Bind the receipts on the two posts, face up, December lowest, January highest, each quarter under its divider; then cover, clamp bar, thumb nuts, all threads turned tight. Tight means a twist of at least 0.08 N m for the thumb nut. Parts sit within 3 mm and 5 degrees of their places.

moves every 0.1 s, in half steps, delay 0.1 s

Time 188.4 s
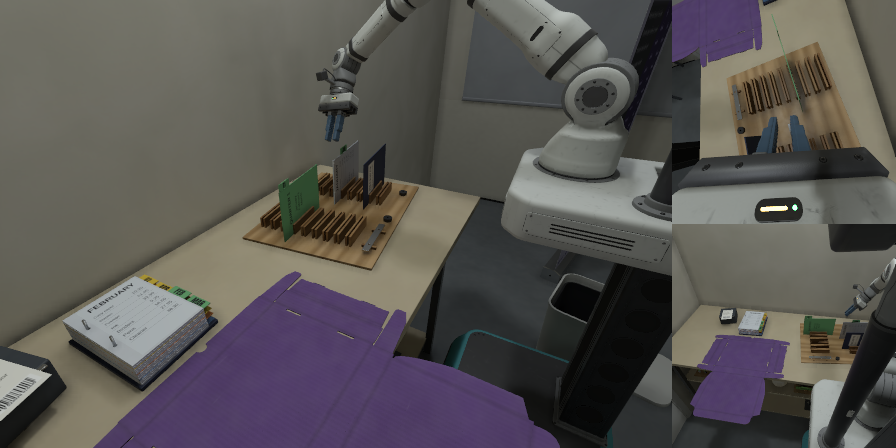C530 R501578505480583448418515555017e571476486

R549512599523478507500
R544514589522480506500
R533522569517484504500
R522526545513488503500
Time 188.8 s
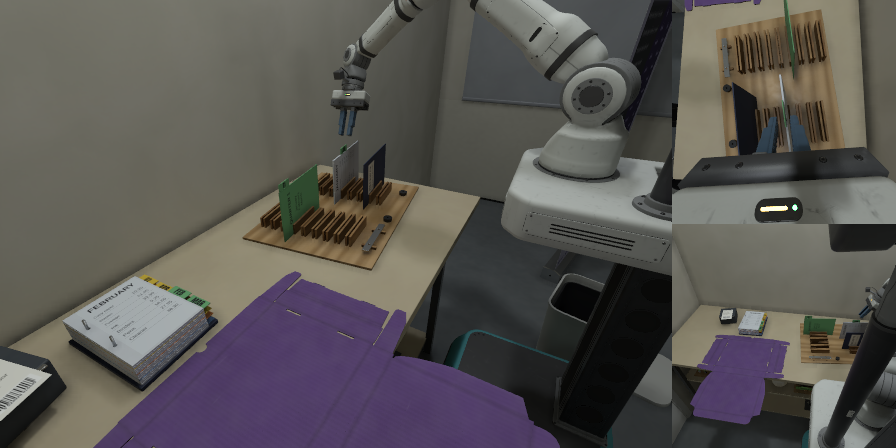C530 R510581524483589458410503544017e576478493

R510520522509494502500
hold
hold
hold
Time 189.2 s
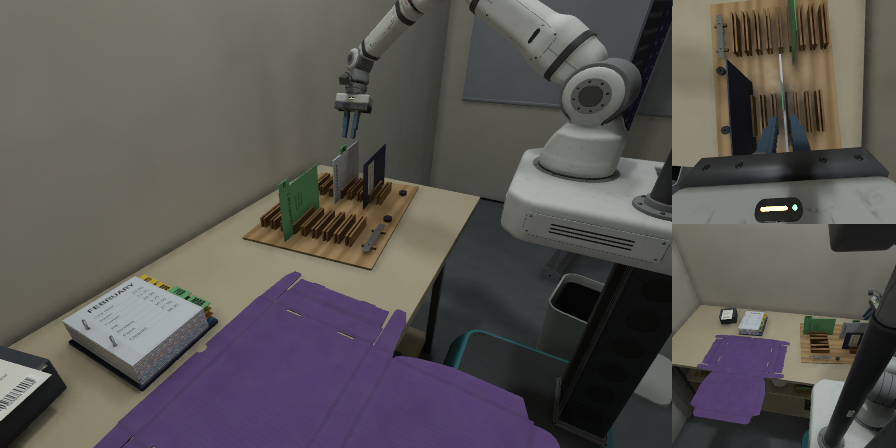C530 R512584529483591461409500540017e577480495

R500524500
R500550500
R501568498
R500568500
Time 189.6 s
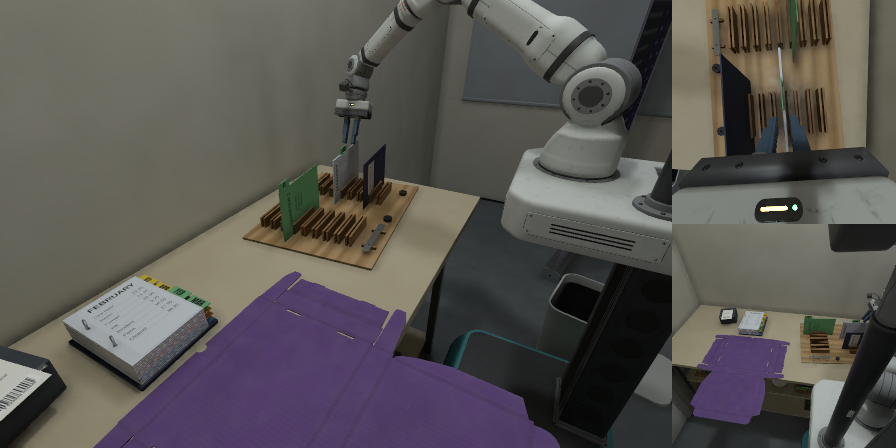C530 R512590529483591461409500541017e576482496

R501558498
R500542500
R500522500
hold
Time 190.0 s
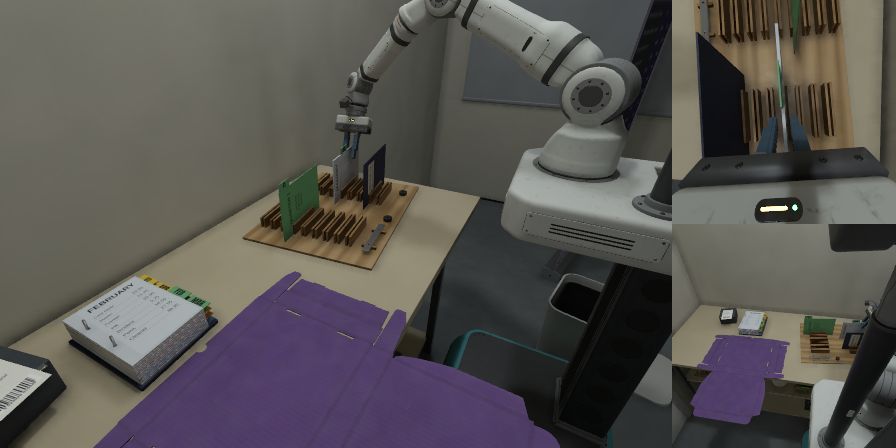C530 R513601528483591461409500541017e573489499

hold
R500500500500500500483
hold
hold
hold
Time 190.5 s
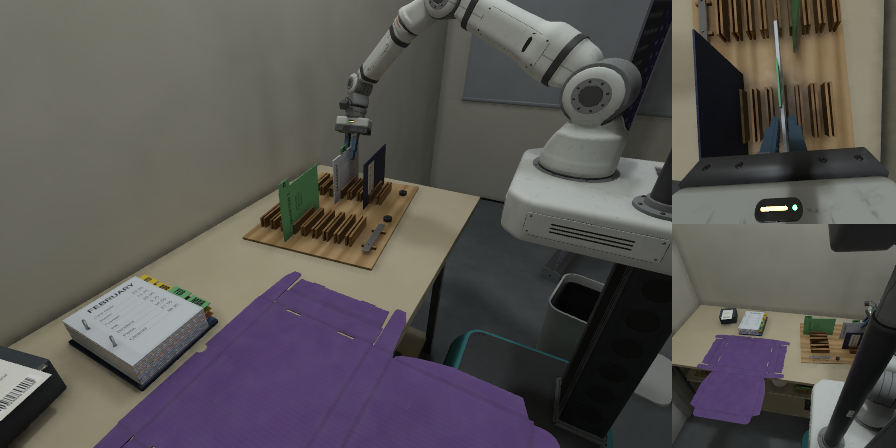C530 R512602529483591461409500541007e573490499

R501494498
R501470498
R501438498
R503410500
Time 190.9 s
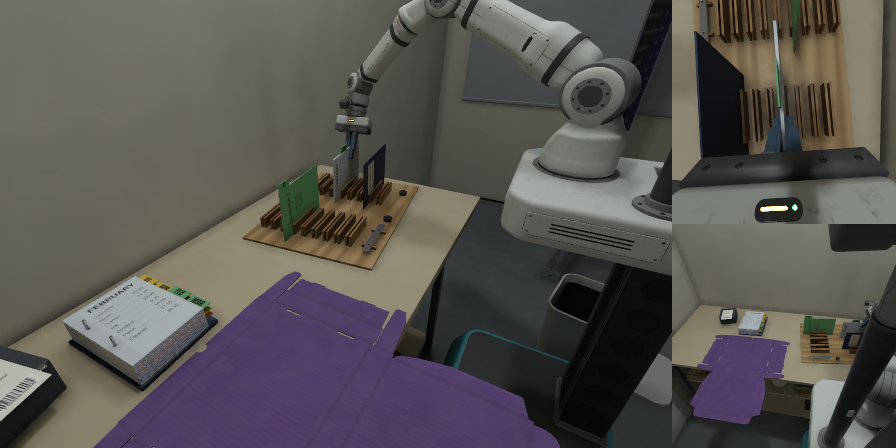C530 R512600528483591461409500541003e573488499

R503394500
R500388500
R498388496
R490392484498504496500
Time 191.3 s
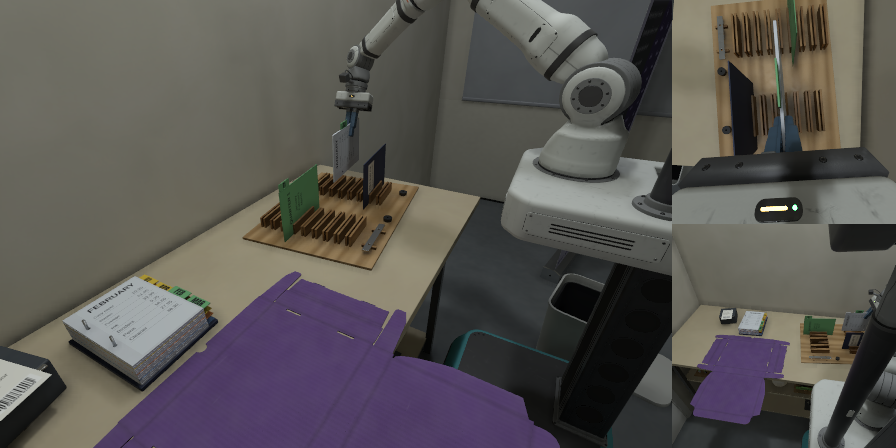C530 R513580529483591462409500541003e578477494

R481400467495508493500
R465428440494514489500
R452456421490520484500
R443480408489524482500
